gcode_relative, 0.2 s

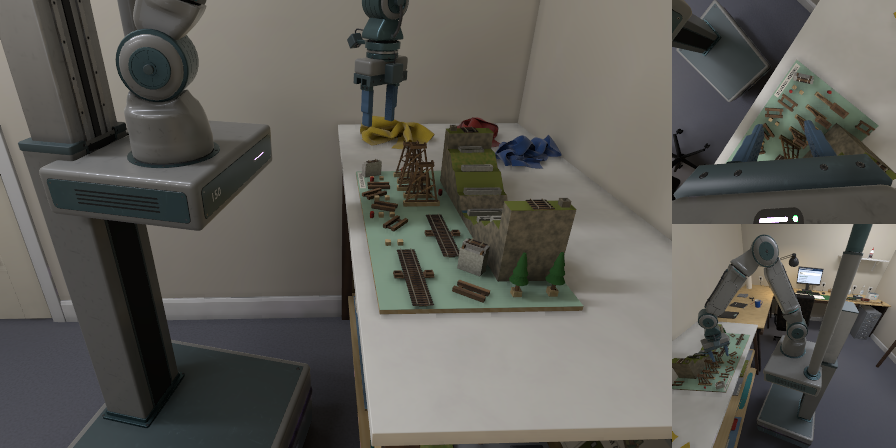R 408 231 171, -1 -1 -100, 56 83 -1, 58. Base. Camera 548 -745 440, -21 86 -47, 97 23 0

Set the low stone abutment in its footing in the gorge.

G91 G1 X-18.3 Y40.9 Z-24.7 A-0.4 B-0.4 C-8.8 S58.0
